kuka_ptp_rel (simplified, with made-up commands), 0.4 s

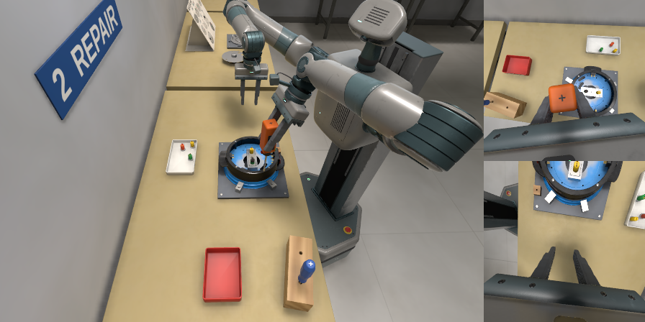R joints 122 58 -100 142 -67 88 14, 368 -256 158, 0 0 -100, 93 -36 0, 46. L joints 132 32 -98 131 -79 79 -90, 478 93 261, 42 -5 -91, -12 -99 -1, 42. Torso joints 575. Base. Camera 809 615 839, -29 -61 -74, -92 40 3

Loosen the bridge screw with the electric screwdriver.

L: PTP_REL {A1 -0.72, A2 -12.22, A3 -0.55, A4 -4.76, A5 -0.86, A6 -1.14, A7 10.56}
L: GRIP(31.8)
